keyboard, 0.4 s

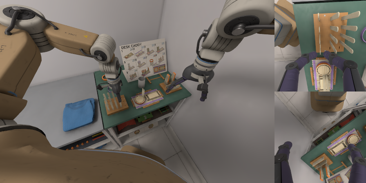R 211 321 251, 0 100 0, -95 0 32, 126, tips 0 -74 146, 0 74 147. L -113 455 328, 0 100 0, -38 0 92, 13, tips 0 15 146, 0 -15 146. Base. Head 19 50. Camera 588, 0 77 64, 100 0 0

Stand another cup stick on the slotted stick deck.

L> a1 f15
